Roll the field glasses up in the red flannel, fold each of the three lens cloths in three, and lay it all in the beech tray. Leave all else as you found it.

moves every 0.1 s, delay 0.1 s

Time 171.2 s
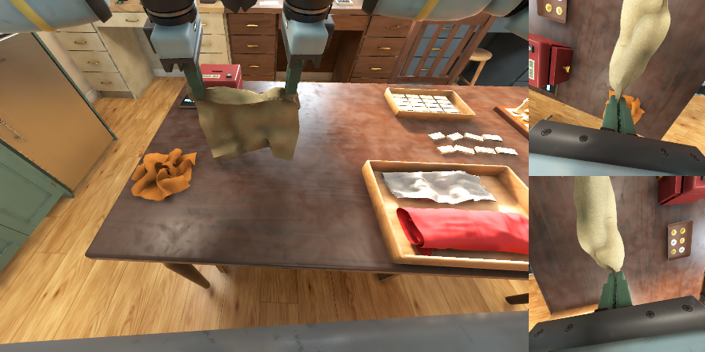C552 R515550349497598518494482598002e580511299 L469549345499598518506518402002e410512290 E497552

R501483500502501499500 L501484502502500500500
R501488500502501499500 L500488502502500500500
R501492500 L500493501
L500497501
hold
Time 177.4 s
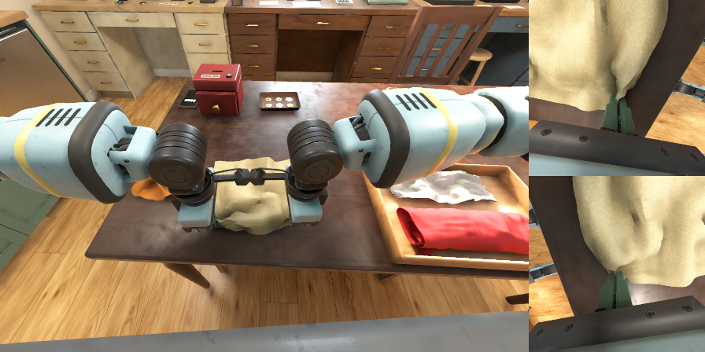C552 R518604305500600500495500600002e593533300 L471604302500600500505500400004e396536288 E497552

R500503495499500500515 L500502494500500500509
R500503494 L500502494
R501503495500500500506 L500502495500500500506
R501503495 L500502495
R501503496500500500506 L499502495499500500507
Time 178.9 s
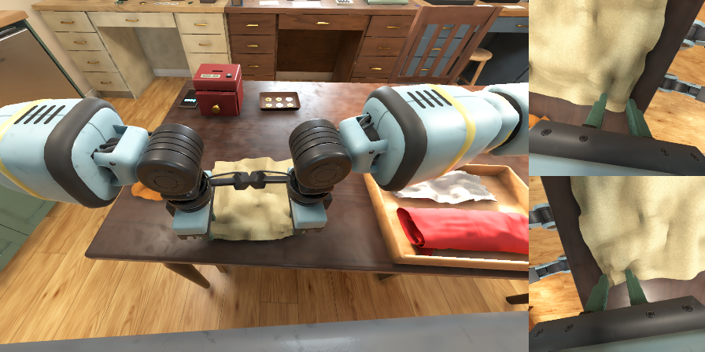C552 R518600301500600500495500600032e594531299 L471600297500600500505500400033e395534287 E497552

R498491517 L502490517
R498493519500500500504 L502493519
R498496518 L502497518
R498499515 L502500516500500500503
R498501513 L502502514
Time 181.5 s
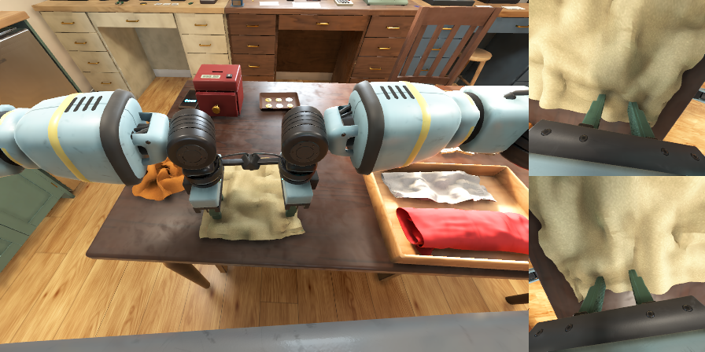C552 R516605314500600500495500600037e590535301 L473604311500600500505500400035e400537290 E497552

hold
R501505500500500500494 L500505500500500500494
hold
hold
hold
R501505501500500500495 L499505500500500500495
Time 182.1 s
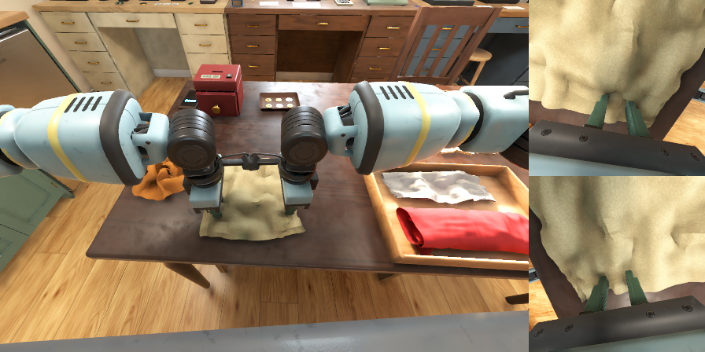C552 R516605314500600500495500600029e590535301 L473604311500600500505500400029e400537290 E497552

hold
R501505501500500500494 L499505501500500500495
hold
hold
hold
R501505501500500500495 L499505500500500501494
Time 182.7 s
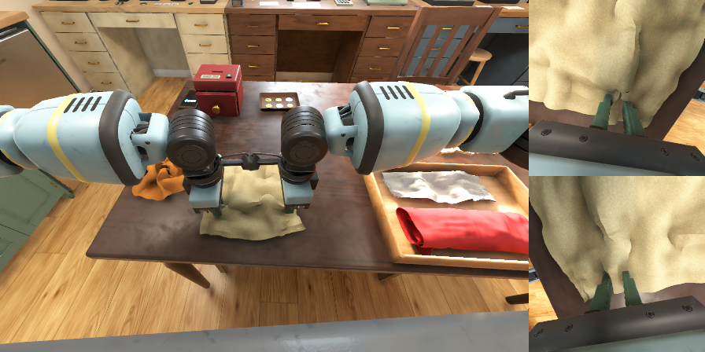C552 R516605314500600500495500600019e590535301 L473604311501600500505500400020e400537290 E497552

hold
hold
hold
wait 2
R501505501500500500492 L499504501500500500493
R501504501500500500492 L499504501500500500493
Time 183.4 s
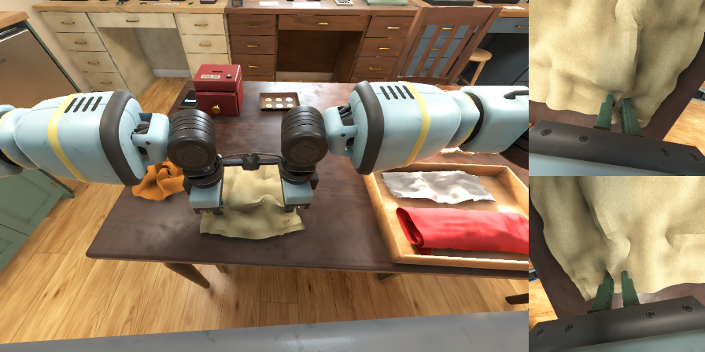C552 R516605314500600500494500600014e590535301 L473604311500600501504501400014e400536290 E497552

R500502500 L499502500500500500494
R500500500e500496500 L499500500
R500497500 L499497500
R500495500500500500495 L500495500
R500495500 L500496500500500500495
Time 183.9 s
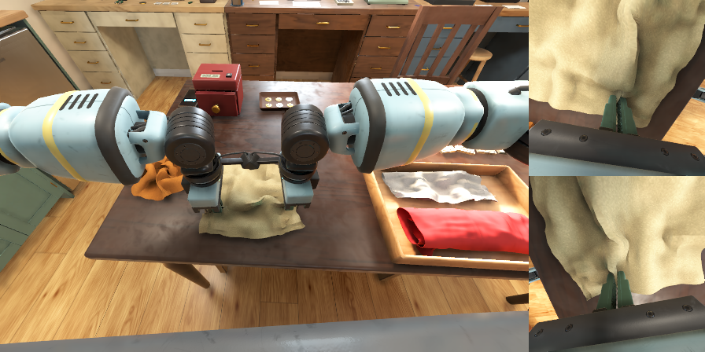C552 R516603313500600500494500600002e590533301 L473602311500600500504500400004e400536290 E497552

hold
hold
hold
R501495499 L500494499
R501488497 L500488497
R501479495 L500479494
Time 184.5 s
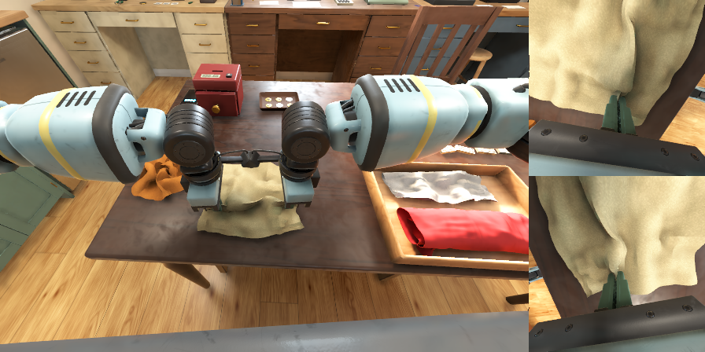C552 R516601313500600500495500600002e591531300 L473600310500600501504501400002e399534289 E497552

R500472493 L500472492
R500466491 L500467491e499480497
R501464490 L500466490e499478497
R501467490e502478495 L500467490
R501471490e501480495 L500470490
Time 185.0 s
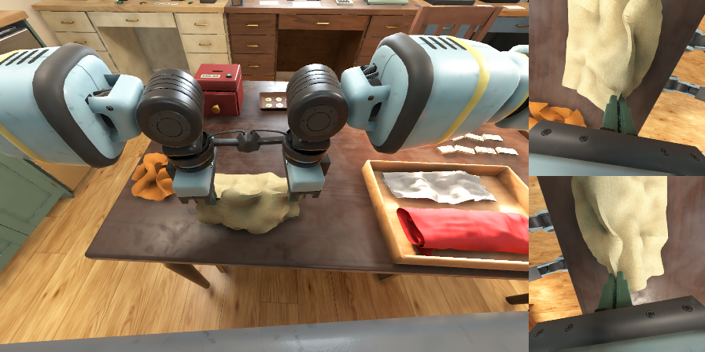C552 R516586309500600500495500600002e592524299 L473586306500600501504501400002e398526288 E497552

R500473491 L500473490
R501477490 L500477490
R501477490 L501477490
R500478489 L501478489
R500480490 L501480490
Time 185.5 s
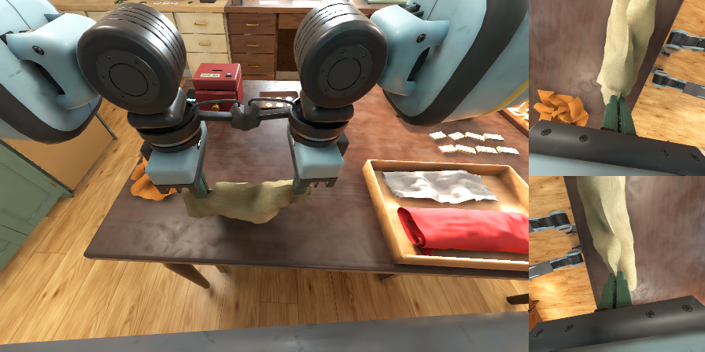C552 R517570303500600500495500600002e593514296 L473570300500600501504501400002e397517285 E497552

R500483491 L500483491
R500487493 L500487493
R500492495 L500492495
hold
R500499500 L500499500
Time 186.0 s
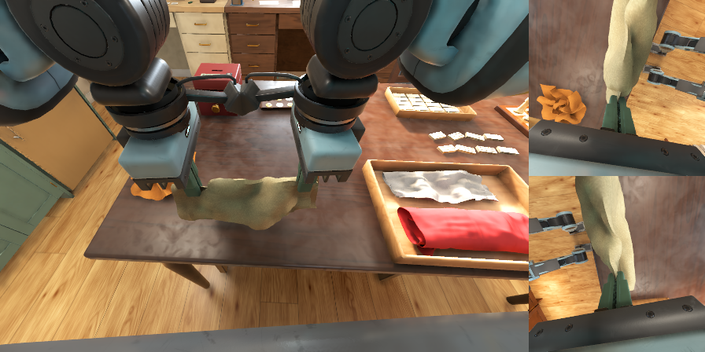C552 R517563299500600500495500600002e593511295 L473563296500600501504501400002e397514284 E497552

hold
hold
hold
hold
hold
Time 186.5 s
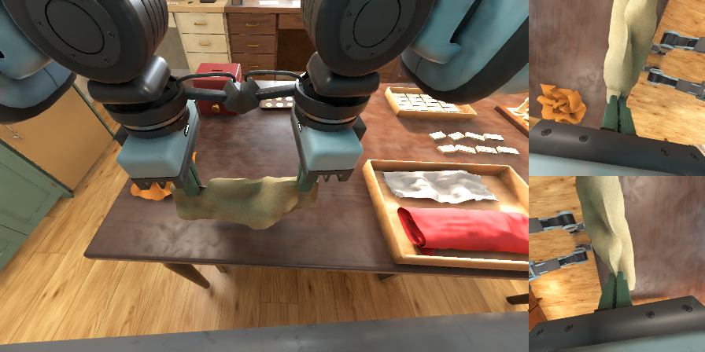C552 R517563299500600500495500600002e593511295 L473562296500600501504501400002e397514284 E497552

hold
hold
hold
hold
R500503500498500499500 L500503500498499500500
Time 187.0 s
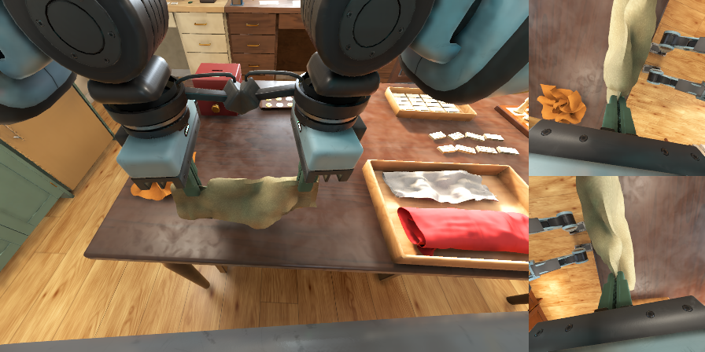C552 R517563299500600500495500600002e593511295 L473562296500600501504501400002e397514284 E497552

R500506499496500499500 L500506499496499500500
R500509499494500500500 L500509499493500499500
R500511499492500500500 L500511499492500499500e501508503
R500512499492500500500 L500512500493500500500e501507503
R500512500494500500500 L500512500494500500500e502506503
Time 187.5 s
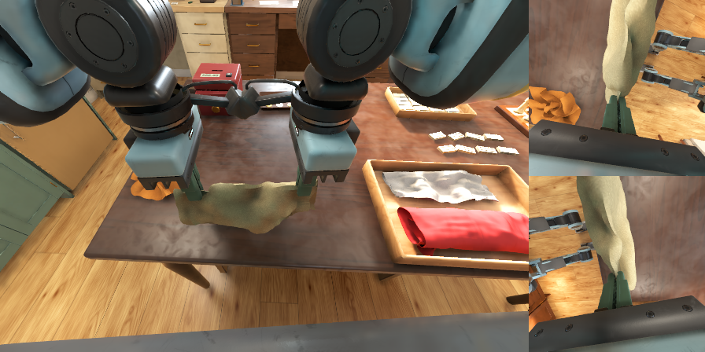C552 R517566299500600491495509599002e593514296 L473566296501600492505492400002e397517285 E497552

R500510505 L500509505496500500500
R500507511498500500500 L500507511498500500500
R500506516 L499507516499500500500
R499507520499500499500 L499507519499500500500
R499508521e494504503 L499508520
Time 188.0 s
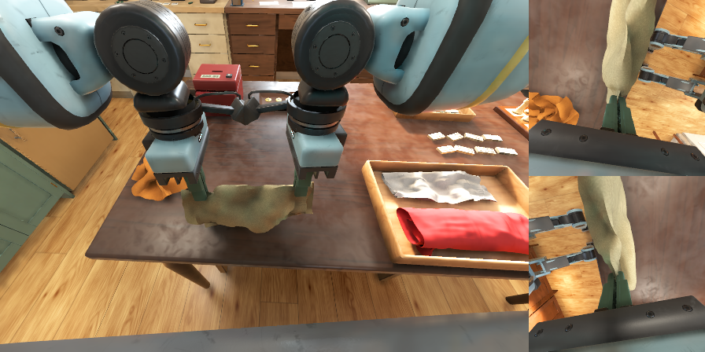C552 R517572304500599484495516599002e591520298 L473572301501599485505485401002e399522288 E497552

R499509519499500500500e496503502 L499509519499500500500
R499509518 L499510519
R499511518499500500500 L499511518
R499513518 L499513517499500500500
R499515518499500500500 L499514518498500500500
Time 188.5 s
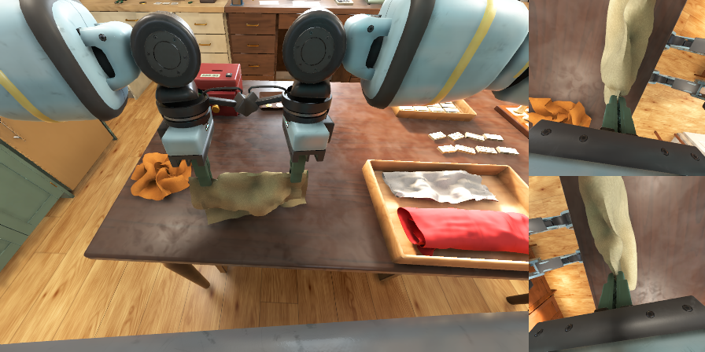C552 R516576313501598482495518598002e589522300 L472576310501599483505483402002e401525289 E497552

R499516518498500500500 L499516517498500500500e506508504
R499517517497500500500 L499517516498500500500e507507504
R499517516497500500500 L499517517497500500500e509509505
R499516516498500500500 L499517517497500500500e510508505
R500516517498500500500 L499516516497500500500e510510505
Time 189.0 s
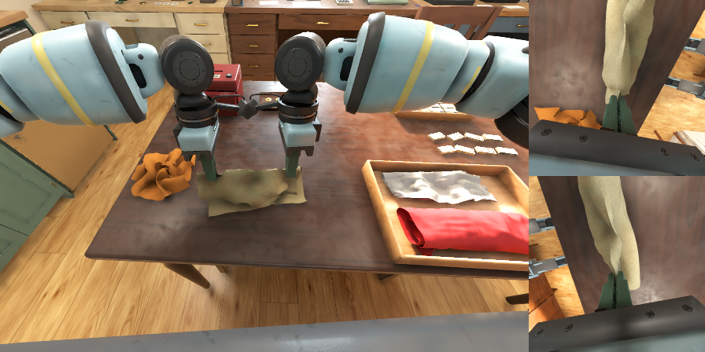C552 R516585323501598478495522597002e584528302 L472585320501598479505478402002e406530292 E497552

R499514517498500500500 L499514517498500500500e511509505
R500515516497500500500 L499515516497500500500
R499514516497500500500 L499514516497500499500
R499515514497500499500 L500515514
R499514512498500499500 L499513512498500500500
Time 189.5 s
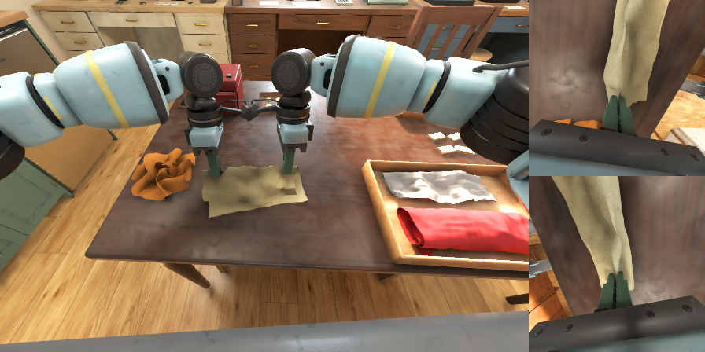C552 R516594332501596473495527596002e578534304 L472593329501596473504473404002e412536295 E497552

R500514509499500500500 L500514508
R500513507499500500500 L500514506498500500500
R500512505 L500512505
R500509503499500500500 L500509503
R500505501 L500504502
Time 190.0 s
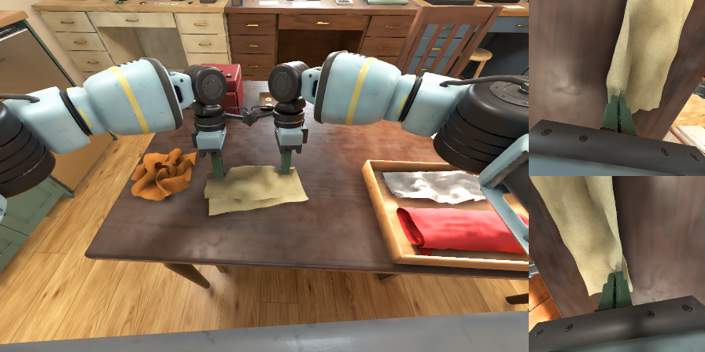C552 R516601336502595470495530595002e573539305 L472600334502595469504469405002e416540296 E497552

hold
hold
hold
R500496503 L499498502
R500493505501500500500 L499494504
R499491507502500500500 L500492506501500500500
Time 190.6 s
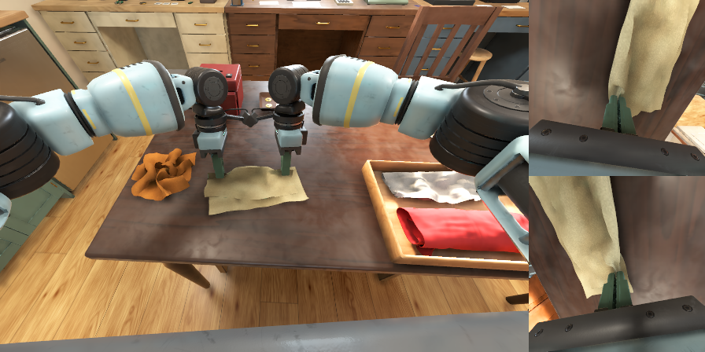C552 R515601337502595469495531595002e572539305 L471600335502595470504470405002e417540296 E497552

R500492508502500500500 L500492508502500500500
R500495511502500500500 L500495511503500501500
R500499514502500500500e492496500 L500499513503500501500
R499501516503500500500 L500501514502500500500
R499501517503500500500 L499501515502500500500
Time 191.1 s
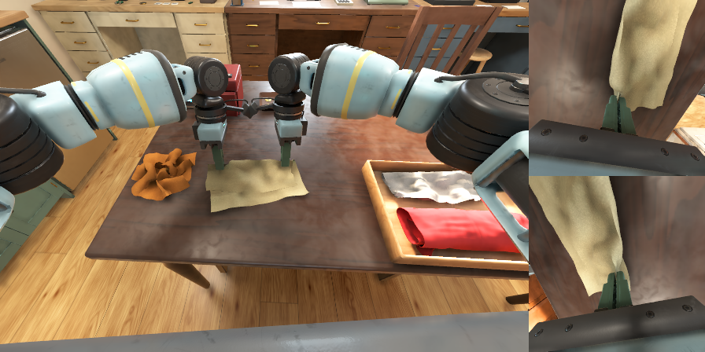C552 R515599342502596472495528596002e570538305 L471598339501596473505473404002e420539297 E497552

R500502515503500500500 L499501513503500500500
R500502513 L499502512503500500500
R500503510502500500500 L500504509503500500500
R500505507503500500500 L500506507
R500506505 L500506505502500500500
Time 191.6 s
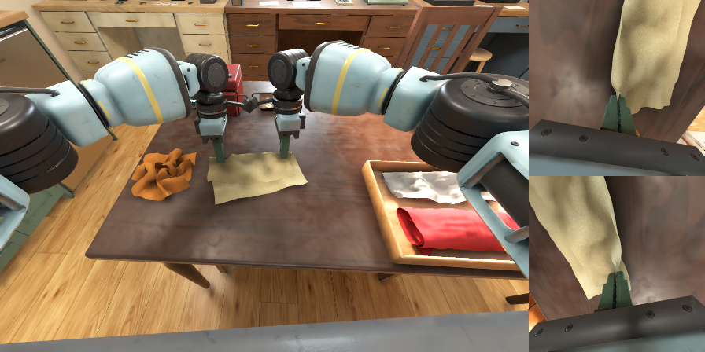C552 R515600350502597477495523597002e565539305 L471599347501598478505478403002e424540298 E497552

R500506504 L500505503
L500503502
R500502500501500500500
hold
L500501499
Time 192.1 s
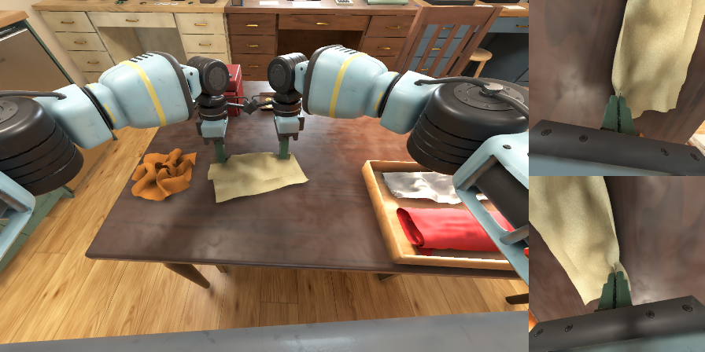C552 R515602351502598479495521598002e564539305 L471601348501598479505479402002e425541298 E497552

hold
hold
hold
L500501500501499500510e498496500
L500501500501499501520
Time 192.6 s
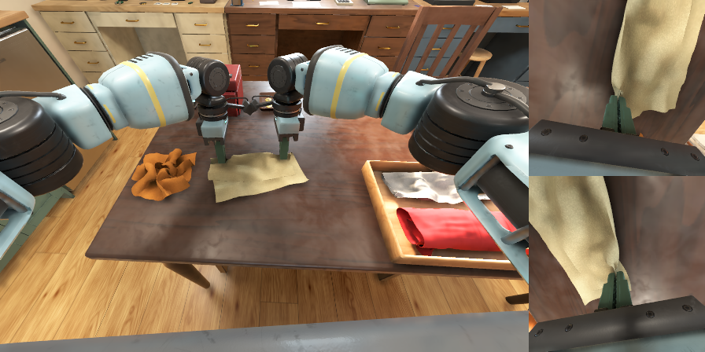C552 R515602351501598480495521598002e565539305 L471601348501598479505479402004e424541298 E497552

L500499501502499501500
L500496502502498500500
L500491502503498500500
L500487502503498501504
L500485500503497501500
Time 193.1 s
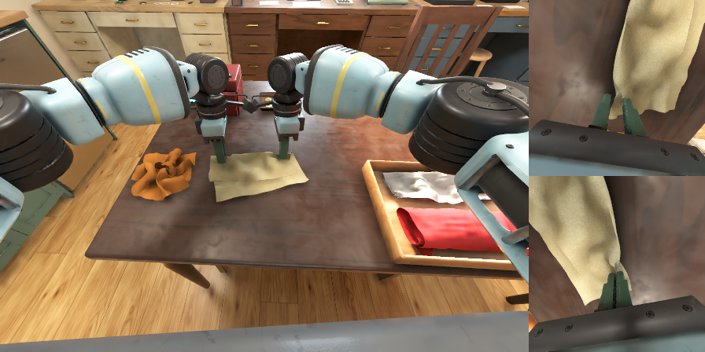C552 R515602351502598479495521598002e565539305 L471599348501599484508484402026e423539298 E497552

R500500500 L501485497503497500500
L501488495503497500500
L502492494504497501500
L504496490504497501500
L505500486503497500503
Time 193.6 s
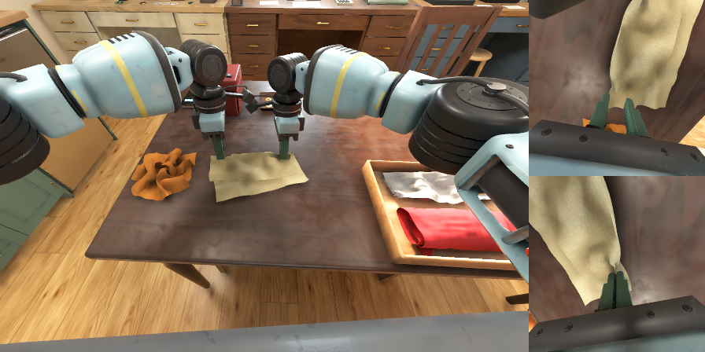C552 R515602351501598479495521598002e565539305 L472593345500600491514491401026e417534296 E497552

L507502480503497500500e487496496
L509503476503497500500e488494496
L511505473503498500500
L511506473503498500500
L511506474502498500500
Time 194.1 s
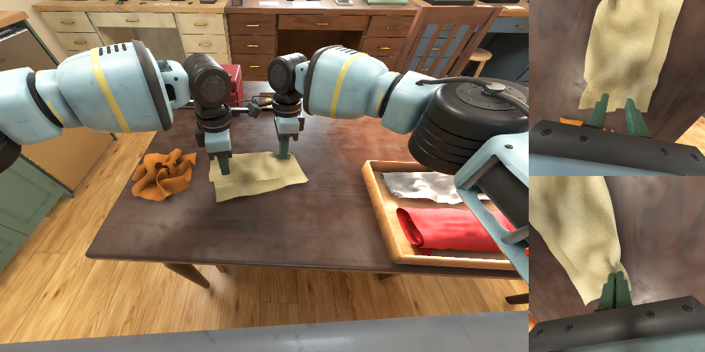C552 R515602351501598479495521598002e565539305 L476595334500600496519496402029e412533295 E497552

L509506477502498500500
L507507482502498500500
L505507488
L502509494
L500511499500500500500
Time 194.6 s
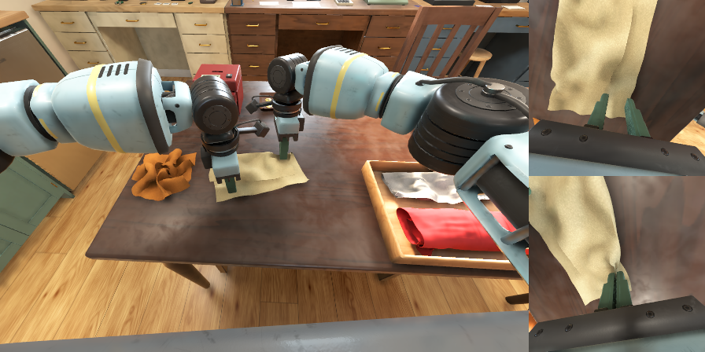C552 R515602351502598479495521598002e565539305 L480599324500600500522500402029e410534294 E497552

L500512500
L500512500e502502501
L500510500
L500507500
L500504500500500500497
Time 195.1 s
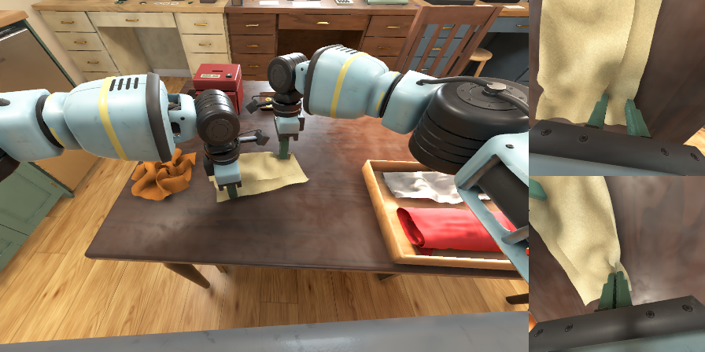C552 R515602351502598480495521598002e565539305 L480603324500600500522500402029e410535294 E497552

hold
L500504500500500500490
hold
L500504500500500500509
hold
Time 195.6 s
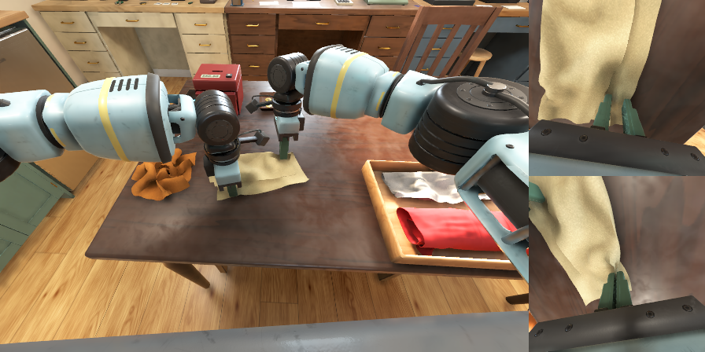C552 R515602351502598480495520598002e565539305 L480603324500600500522500402018e410536294 E497552

hold
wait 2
R500498502
R500496504500498500500
R500495506500497500500
R500496507500497500500
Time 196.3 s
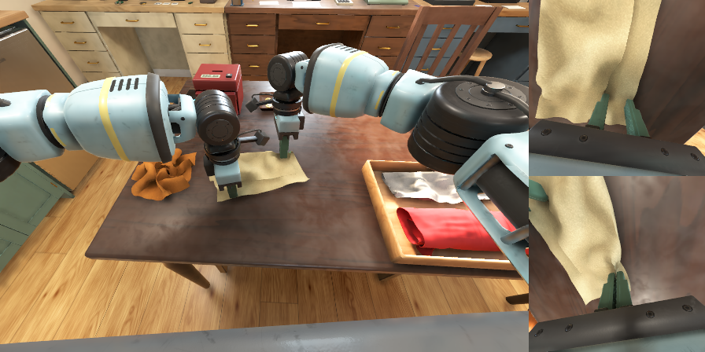C552 R515601352502598479493521598002e563539305 L480603324500600500522500402027e410536294 E497552

R500498508500496500500
R500500508500495500500
R501501508500495500500
R501502509500496500500
R501502509500496500500
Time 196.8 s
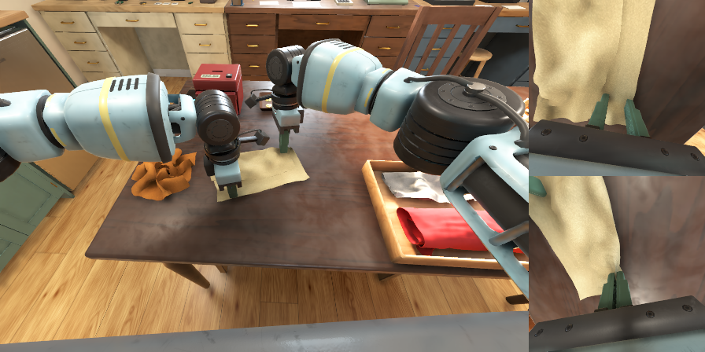C552 R516600356503598479486521597002e558539305 L480603324500600500522500402027e410536294 E497552

R500502508501495500500
R500502508501496500500
R500502507500496500500
R501502505500497499500
R501501503500498499500
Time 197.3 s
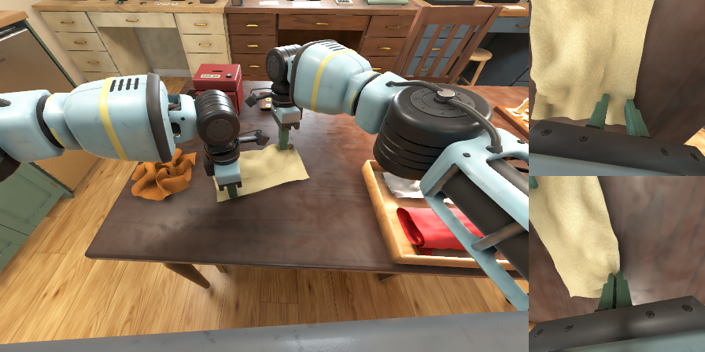C552 R516601360504598480478521595002e550541304 L480603324500600500522500402027e410536294 E497552

R500500502500498500500
hold
hold
hold
hold
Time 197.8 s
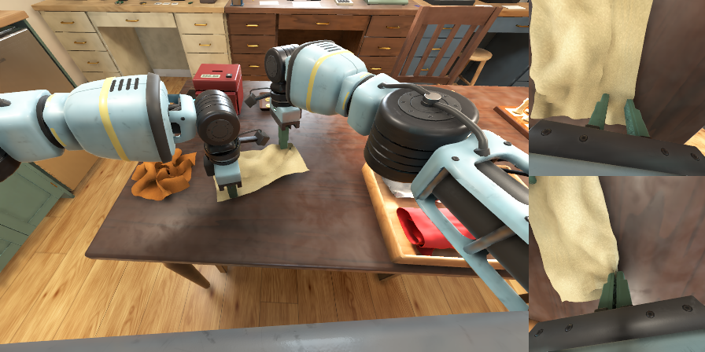C552 R516601361505598480476521595002e548541304 L480603324500600500522500402027e410536294 E497552

hold
R499502499 L500504500500500501503
R499503498501500501510
R499503499502500501500
R499501499502500501511 L499503499
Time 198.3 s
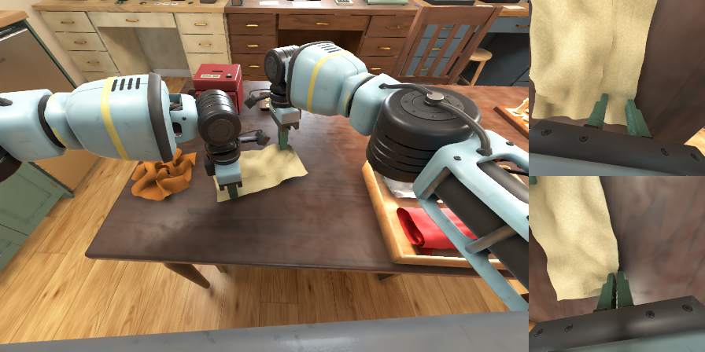C552 R516602360505598481476520595012e551541304 L480603324500600500522500402030e411535294 E497552

R499500500502500500500 L499498500500499500500
R500497502503500500500 L499492500500499500504
R500492503503500501500 L499487501
R501487503503500501505 L499486502
R500484500503500501500e511486501 L499489503501499500500
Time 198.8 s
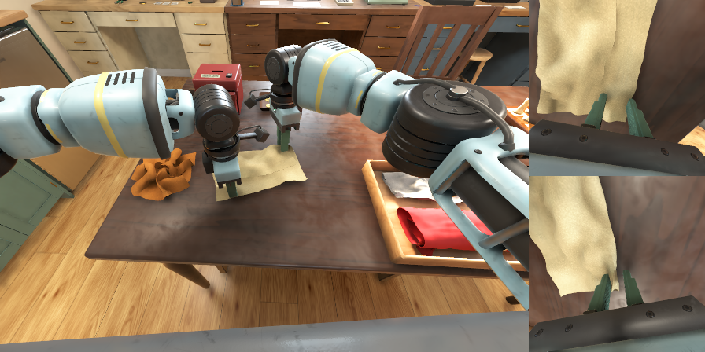C552 R515600361504599486476515596027e556539305 L480600324500600500523500403034e410533294 E497552

R501484498503499501503 L498493504
R502486496503499501500 L497495506
R502491495503500501500 L495496508500500500504
R502495493503500501500 L494497509
R502500491503500501505 L494497509500499500500
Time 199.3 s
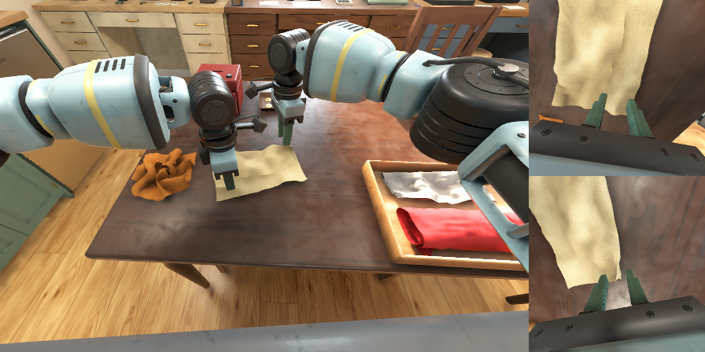C552 R516593360502600492475509596030e563534305 L479597327500600501524501403038e409532294 E497552

R503502489503500501500 L494497510
R503502487503500501503 L494498511500499500503
R503503486503500501500 L494498510
R503503487502500501503 L494498509
R503503488502500500500 L494499509501500500500
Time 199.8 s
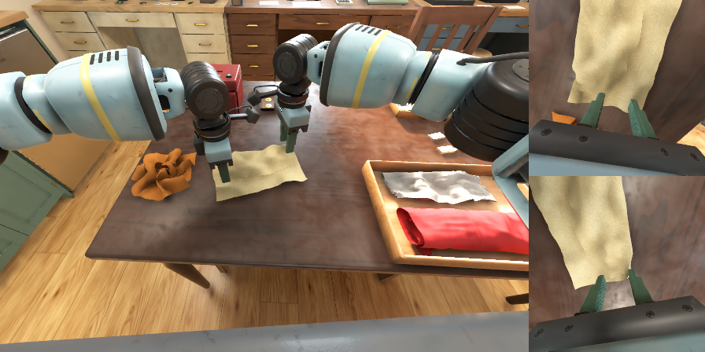C552 R517594353501600498475502597041e576533304 L475595333500600501525501403041e409532294 E497552

R503503489502500500503e512497498 L495499508501500500503
R502503491e509497498 L497499505
R501502495501499501500e505496499 L498499503
R501500498e504498499
hold
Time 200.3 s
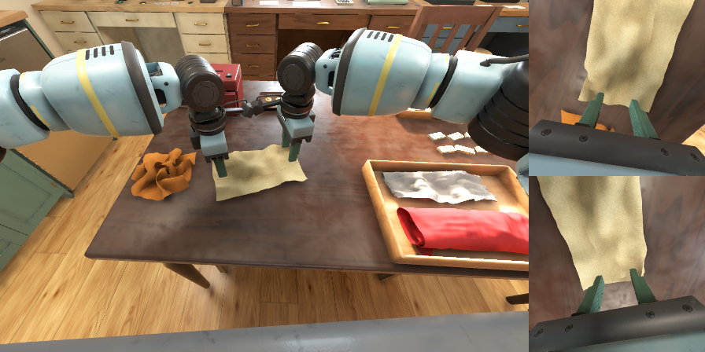C552 R518595349500600501474499597044e580531303 L473594336500600502525502403044e408532293 E497552

hold
hold
R499503499 L500502500
R499505499 L500505500
R499508499 L500509500500501500500e502501501
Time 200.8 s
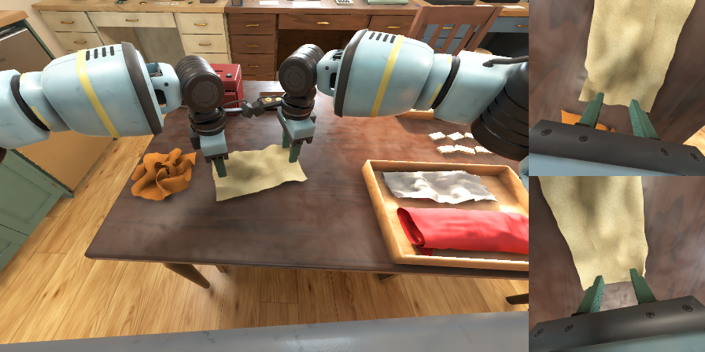C552 R518596348500600501474499597044e581531303 L473595336500600502525502403044e408533293 E497552

R499510498501499500500 L501511500500502500500
R500512498 L500511500500502500500
R500511499500499500500 L500511499500502500500
R499510499 L500510500
R499509499 L500509500
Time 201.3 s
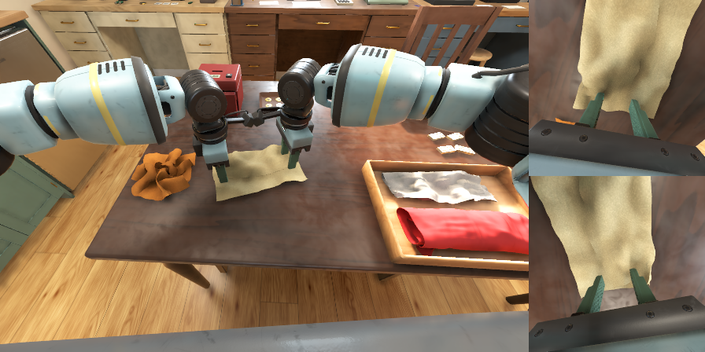C552 R518601348500600502472498596044e581534303 L473601336500600502522502402044e409535294 E497552

R500509500 L500508500
R500508500 L500507500
R500506500 L500506500
R500506500 L500505500
hold
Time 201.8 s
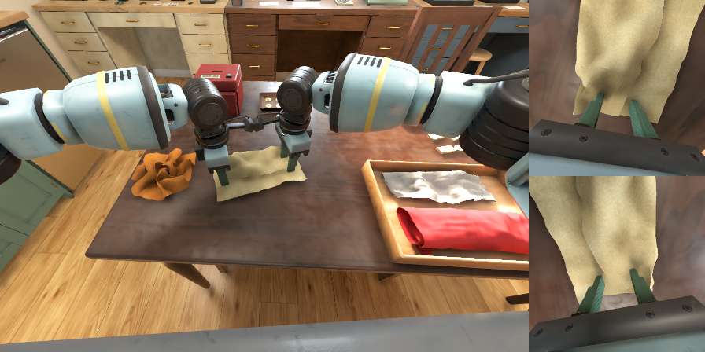C552 R518605348500600502472498596044e580536304 L473603336500600502522502402044e409537294 E497552

hold
R500506501500500500495 L499505501500500500495
R500506501500500500490 L499505502501500500490
R500506502501500500490 L499505502501500500490
R500506503501500500497 L499505502500500501497
R500506504 L499505503
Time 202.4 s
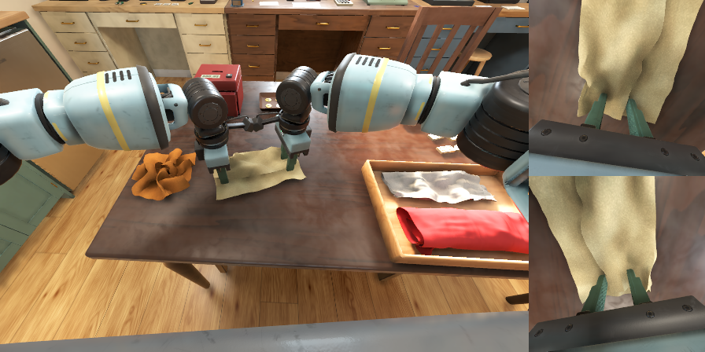C552 R518605348500600501472499596034e580536304 L473603336500600502522502402034e409537294 E497552

R500506504501501501495 L499505503500499500495
L499505503
R500506503501500500495 L499505503501500500496
L499505503
R500506503500500500496 L498505503500500500495
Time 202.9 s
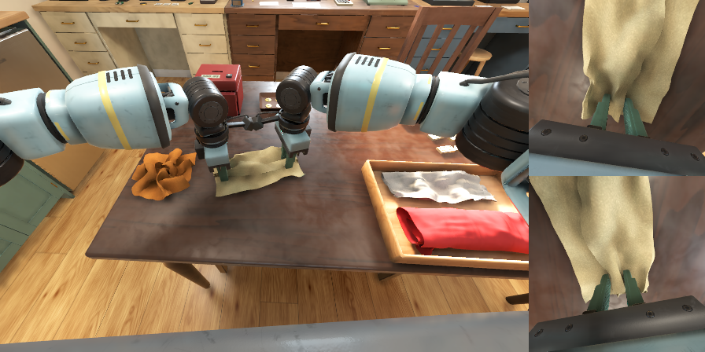C552 R518605349500600502472498596023e579536304 L473603337500600502522502403023e409537294 E497552

R500506504
R500506504501500500495 L499505502500500501496
L499505503
R500506502 L499505503500500500500
hold
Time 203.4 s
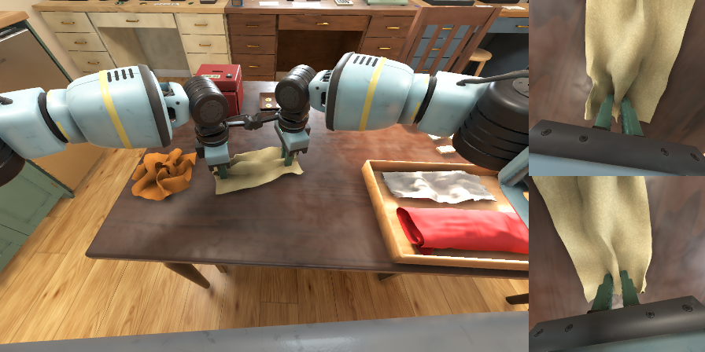C552 R518605350500600502472498596015e578537304 L473603338500600502522502402015e410537295 E497552

hold
hold
R500505502500500500492 L499504501500500500492
R500504502500500500492 L499504501500500500492
R500502501500500500493 L499502501500500500495
R500500501500500500495 L499500500500500500495
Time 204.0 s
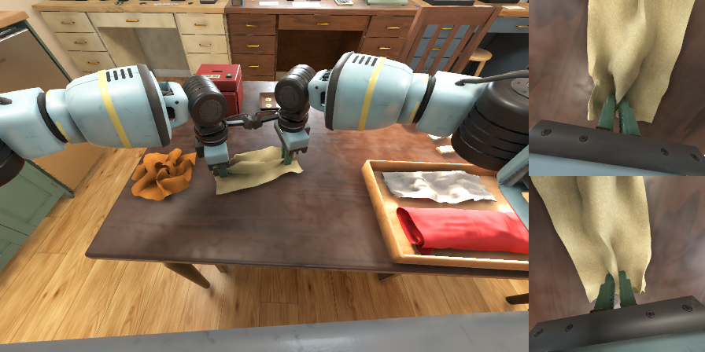C552 R517605350500600502472498596009e578537304 L473603338500600503522502403009e410537294 E497552

R500497501500500501495 L500497500
R500494500 L500495500
L500495500
hold
L500500500
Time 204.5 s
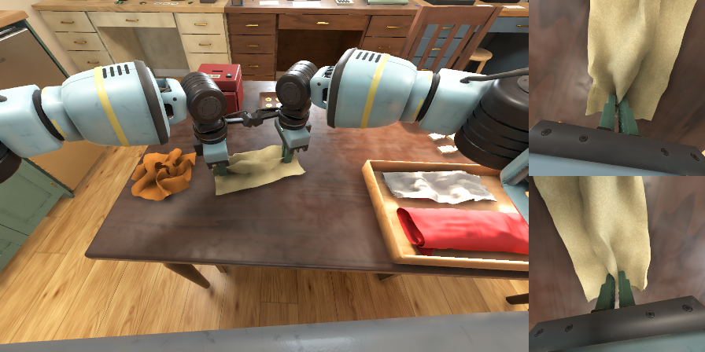C552 R517603350499600502472498596007e579536304 L473602338500600503522502403008e409536294 E497552

hold
R500499500 L500500500
R500496500501501500500 L500497500500501500500
R500492500502502500500 L500493500501502500500
R500488500502503500500 L500488500502502500500
R500485500502503500500e501488499 L500485500502502500500e498488499
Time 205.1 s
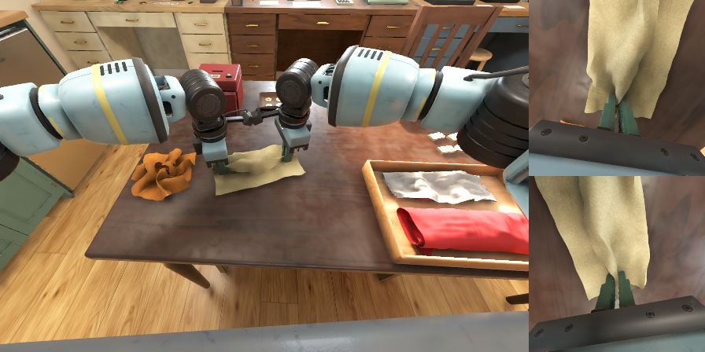C552 R517601350500600503474497596007e579535304 L473600338500600503521503402008e409536294 E497552

R500482500502504500500 L500483500502503500500
R501480500502504500500 L500481500502504500500
R501479499503504500500 L501478499503504500500
R501477498503504500500 L501477499503504501500
R501477497503505500500 L501477499503504501500
